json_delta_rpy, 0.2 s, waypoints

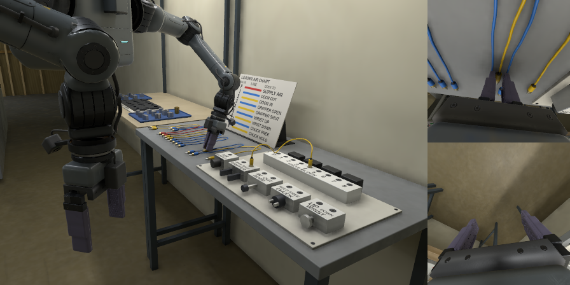R 260 -383 158, 0 0 -100, 0 100 0, 94. L 231 468 21, -27 -23 -93, 66 -75 0, 18. Base. Camera 549 -805 456, -21 93 -30, 97 23 1

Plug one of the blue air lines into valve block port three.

{"right": {"position": {"x": 0.6, "y": 0.1, "z": -0.2}, "rotation": {"roll": 0.1, "pitch": -0.1, "yaw": 0.0}}, "left": {"position": {"x": 0.3, "y": 0.2, "z": 0.1}, "rotation": {"roll": 0.0, "pitch": -0.2, "yaw": 0.0}, "grip": 0.25}, "base": {"forward": 0.1, "left": 0.1, "turn_left": 0.0}}
